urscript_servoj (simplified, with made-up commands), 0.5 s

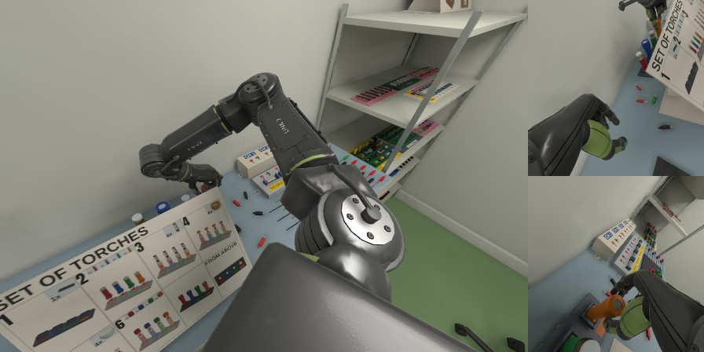R joints 103 44 -123 96 -99 99 -24, 458 -348 126, -1 0 -100, -27 -96 0, 41, tips 15 19 124, 24 75 126, 7 75 125, -10 41 60, -21 40 54. L joints 98 49 -98 84 113 -56 -31, 557 195 232, 0 0 -100, -50 87 0, 13, tips 15 -27 124, 15 -66 125, 7 -44 74, -10 -40 66, -21 -39 60. Torso joints 465. Base. Head -59 44. Camera 67 -70 618, 37 -62 -70, -86 -51 0
right: servoj([1.7893, 0.7666, -2.1526, 1.6783, -1.7209, 1.7240, -0.4217])
right: rq_move(146)
right: set_thumb([0.015, 0.019, 0.124])
right: set_index([0.024, 0.075, 0.126])
right: set_middle([0.007, 0.075, 0.125])
right: set_ring([-0.010, 0.041, 0.060])
right: set_little([-0.021, 0.040, 0.054])
left: servoj([1.7137, 0.8511, -1.7086, 1.4699, 1.9791, -0.9712, -0.5356])
left: rq_move(221)
left: set_thumb([0.015, -0.027, 0.124])
left: set_index([0.015, -0.066, 0.125])
left: set_middle([0.007, -0.044, 0.074])
left: set_ring([-0.010, -0.040, 0.066])
left: set_little([-0.021, -0.039, 0.060])
set_torso([0.465])
set_base([0.000, 0.000, 0.0000])
set_head([-1.0308, 0.7690])

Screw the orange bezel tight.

right: servoj([1.8093, 1.0513, -2.1550, 2.0376, -2.2483, 1.4347, -1.1093])
right: rq_move(144)
right: set_middle([0.007, 0.076, 0.125])
right: set_ring([-0.010, 0.039, 0.064])
right: set_little([-0.022, 0.040, 0.058])
left: servoj([1.7094, 0.8505, -1.7099, 1.4686, 1.9780, -0.9670, -0.5379])
left: rq_move(222)
left: set_thumb([0.016, -0.027, 0.124])
set_torso([0.468])
set_base([0.000, 0.000, 0.0002])
set_head([-1.0290, 0.7689])
